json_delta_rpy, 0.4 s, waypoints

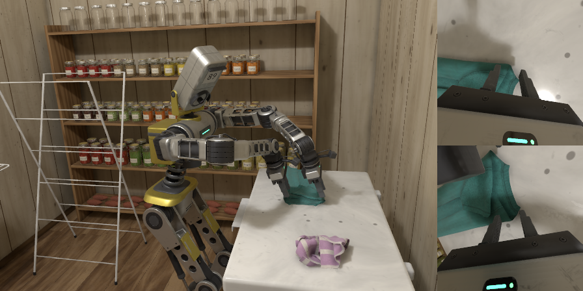R 463 -35 908, 28 24 -93, 9 -97 -23, 40. L 596 -4 909, 32 18 -93, 9 -98 -16, 40. Base. Camera 724 -1401 1535, -35 89 -30, 93 36 -4

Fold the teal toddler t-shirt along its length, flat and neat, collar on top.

{"right": {"position": {"x": -0.7, "y": 1.7, "z": -41.2}, "rotation": {"roll": -0.4, "pitch": 0.1, "yaw": -0.5}}, "left": {"position": {"x": 2.9, "y": 3.1, "z": -40.8}, "rotation": {"roll": 2.1, "pitch": 0.3, "yaw": 0.0}}, "base": {"forward": 0.0, "left": 0.1, "turn_left": 0.0}}
